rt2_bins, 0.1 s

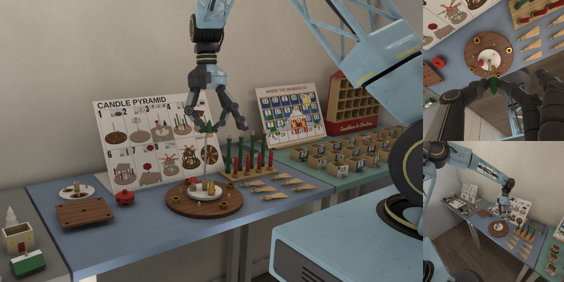R 719 -23 228, -20 6 -98, -51 -86 5, 16, tips 0 -20 175, 30 95 176, 0 18 177, -30 100 174. Camera -199 604 534, 78 -54 -30, -56 -83 3

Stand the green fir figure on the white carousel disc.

0 128 127 116 128 128 128 253 128 128 128 128 128 128 128 128 128 128 128 128
